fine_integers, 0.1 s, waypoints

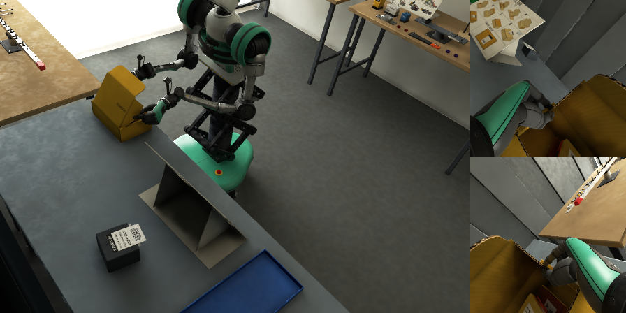R 595 -133 906, 85 49 -21, 50 -87 0, 0, tips 13 38 124, 17 54 126, 6 45 63, -10 43 56, -22 42 51. L 593 91 903, 86 -46 -23, -47 -88 -2, 0, tips 14 -39 124, 17 -55 127, 6 -45 63, -10 -43 56, -22 -42 51. Base. Camera 1294 1306 2059, -54 -47 -70, -74 66 12
59546,-13322,90568,-21437,-5739,-17321,0,1334,3799,12376,1739,5378,12599,615,4475,6313,-1007,4290,5556,-2196,4165,5111,59291,9106,90326,21860,-5704,17422,0,1439,-3875,12399,1720,-5502,12665,625,-4462,6289,-1006,-4306,5584,-2202,-4202,5112,0,0,0

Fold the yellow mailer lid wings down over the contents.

59255,-13198,89029,-21309,-5955,-17087,0,1934,5799,11576,2052,3207,11637,615,4479,6306,-1020,4320,5536,-2121,4070,5177,58987,8846,88570,21824,-5839,17187,0,1799,-6000,11550,2066,-3087,11646,626,-4464,6280,-1016,-4332,5560,-2166,-4206,5125,0,-29,3
